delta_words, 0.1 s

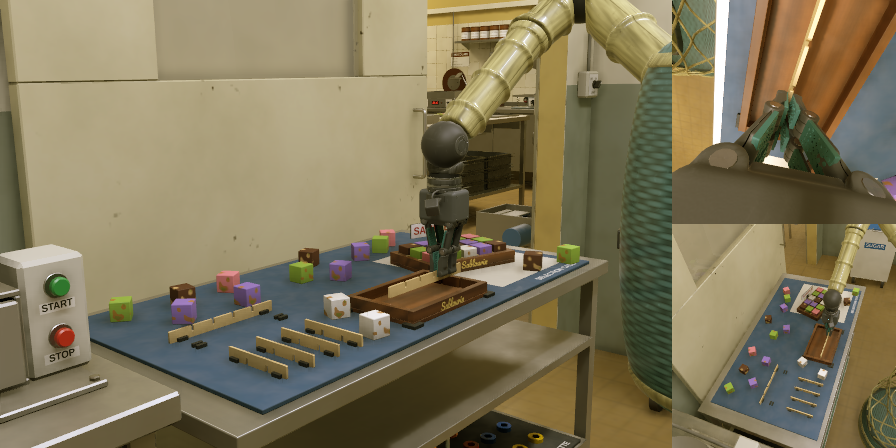R 198 354 1362, 0 100 0, -74 0 67, 3. Camera 427, 0 19 98, 100 2 0

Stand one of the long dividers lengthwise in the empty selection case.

R right 2 down 2 away 1 tipaway 0 close 3
